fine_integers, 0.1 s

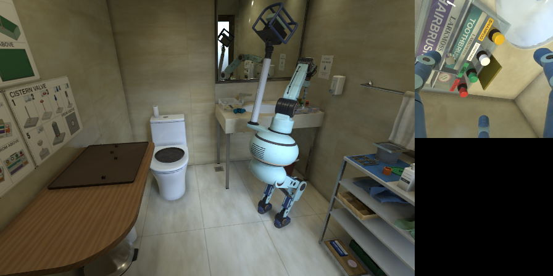R 587 303 111, 17 35 -92, 37 84 38, 134, tips 0 -69 150, 67 39 147, -68 39 147. Base. Camera -1189 -804 516, 49 77 -41, 84 -55 -2
58685,30304,11133,6232,29276,5808,13393,0,-6945,14969,6709,3871,14704,-6757,3893,14690,0,0,0

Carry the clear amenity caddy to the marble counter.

56259,29117,13031,6228,29348,5751,14192,0,-8176,14617,7134,4072,14657,-7122,4096,14646,-17,-13,1
